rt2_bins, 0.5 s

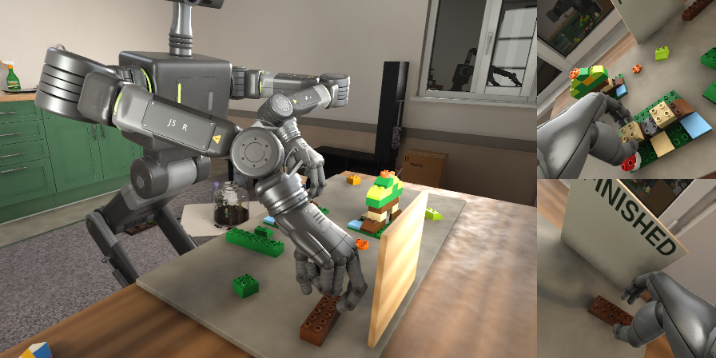R 690 -297 804, 0 0 -100, 100 10 0, 41, tips 15 19 124, 24 75 125, 6 75 125, -10 40 66, -21 39 59. L 455 30 809, 0 0 -100, -100 -1 0, 25, tips 15 -27 124, 24 -67 125, 6 -68 125, -10 -42 56, -22 -42 51. Base. Camera 880 -691 1117, -57 76 -31, 80 60 1

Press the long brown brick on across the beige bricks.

0 128 127 106 128 128 128 150 128 130 128 128 127 128 128 128 128 128 128 128 128 128 128 130 128 124 128 128 131 226 128 128 128 128 128 128 128 128 128 128 128 128 128 128 128 128 128 128
